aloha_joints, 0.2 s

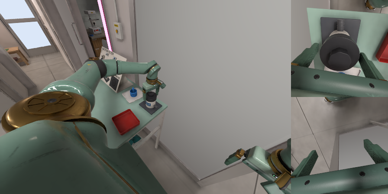R joints 93 34 -96 115 -126 101 -130, 396 -115 166, 0 0 -100, 0 100 0, 110. L joints 77 64 -84 87 -126 95 -103, 476 428 102, 0 0 -100, -99 13 0, 95. Torso joints 388. Base. Head 49 43. Camera 104 62 580, 48 55 -68, 75 -66 0
[1.337, 1.119, -1.473, 1.512, -2.195, 1.650, -1.798, 0.86, 1.623, 0.599, -1.679, 2.015, -2.197, 1.770, -2.269, 1.00, 0.388, 0.000, 0.000, 0.000, 0.851, 0.752]

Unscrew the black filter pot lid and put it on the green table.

[1.378, 1.117, -1.528, 1.506, -2.163, 1.634, -2.272, 0.86, 1.623, 0.599, -1.679, 2.015, -2.197, 1.770, -2.269, 1.00, 0.388, 0.000, 0.000, 0.000, 0.850, 0.752]
